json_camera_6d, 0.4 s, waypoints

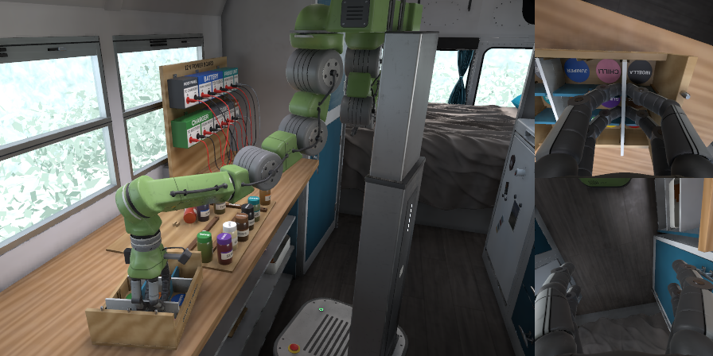R 476 -203 1789, 0 93 36, -86 -19 47, 126, tips 18 -74 147, 18 74 147, -18 74 147, -18 -74 147. L -249 276 841, -1 93 37, -8 37 -93, 0, tips 18 7 146, 18 -8 146, -18 -8 146, -18 7 146. Base. Camera 634, 0 -93 -37
{"right": {"position": [0.476, -0.203, 1.789], "rotation": [-0.502, 0.312, -0.807, -0.865, -0.186, 0.467], "gripper": 0.126, "thumb": [0.018, -0.074, 0.147], "index": [0.018, 0.074, 0.147], "middle": [-0.018, 0.074, 0.147], "ring": [-0.018, -0.074, 0.147]}, "left": {"position": [-0.249, 0.276, 0.841], "rotation": [0.997, 0.034, -0.068, -0.076, 0.366, -0.928], "gripper": 0.000, "thumb": [0.018, 0.007, 0.146], "index": [0.018, -0.008, 0.146], "middle": [-0.018, -0.008, 0.146], "ring": [-0.018, 0.007, 0.146]}, "base": [0.000, 0.000, 0.000]}

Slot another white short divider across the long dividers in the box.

{"right": {"position": [0.476, -0.203, 1.789], "rotation": [-0.502, 0.311, -0.807, -0.865, -0.185, 0.467], "gripper": 0.126, "thumb": [0.018, -0.074, 0.147], "index": [0.018, 0.074, 0.147], "middle": [-0.018, 0.074, 0.147], "ring": [-0.018, -0.074, 0.147]}, "left": {"position": [-0.249, 0.295, 0.849], "rotation": [0.997, 0.036, -0.067, -0.076, 0.365, -0.928], "gripper": 0.000, "thumb": [0.018, -0.008, 0.138], "index": [0.018, 0.015, 0.133], "middle": [-0.018, 0.017, 0.132], "ring": [-0.018, -0.016, 0.133]}, "base": [0.000, 0.000, 0.000]}
